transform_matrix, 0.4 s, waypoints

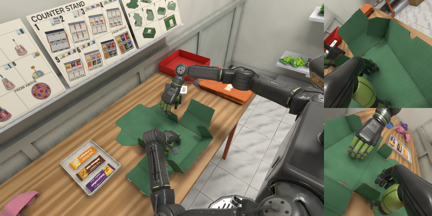R 608 -110 87, -1 0 -100, 3 100 0, 40, tips 15 19 125, 21 74 125, 4 74 125, -13 74 121, -27 77 109. L 487 50 16, 0 -1 -100, 0 100 -1, 80, tips 16 1 124, 21 -92 125, 4 -95 125, -13 -94 122, -28 -96 106. Base. Camera 154 459 816, 49 -52 -70, -77 -64 -6
right matrix: -0.999 0.032 -0.008 0.608 0.033 0.999 -0.001 -0.110 0.008 -0.001 -1.000 0.087; gripper: 0.040; thumb: 0.015 0.019 0.125; index: 0.021 0.074 0.125; middle: 0.004 0.074 0.125; ring: -0.013 0.074 0.121; little: -0.027 0.077 0.109
left matrix: -1.000 0.003 0.003 0.487 0.003 1.000 -0.009 0.050 -0.003 -0.009 -1.000 0.016; gripper: 0.080; thumb: 0.016 0.001 0.124; index: 0.021 -0.092 0.125; middle: 0.004 -0.095 0.125; ring: -0.013 -0.094 0.122; little: -0.028 -0.096 0.106
base: 0.000 0.000 0.000

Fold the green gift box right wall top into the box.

right matrix: -0.999 0.033 0.000 0.611 0.033 0.999 -0.003 -0.117 0.000 -0.003 -1.000 0.052; gripper: 0.024; thumb: 0.015 0.028 0.125; index: 0.021 0.066 0.125; middle: 0.004 0.067 0.125; ring: -0.012 0.067 0.121; little: -0.027 0.069 0.109
left matrix: -1.000 0.004 -0.008 0.484 0.004 1.000 0.004 0.052 0.008 0.004 -1.000 0.001; gripper: 0.078; thumb: 0.015 -0.001 0.124; index: 0.021 -0.093 0.125; middle: 0.004 -0.094 0.125; ring: -0.012 -0.095 0.122
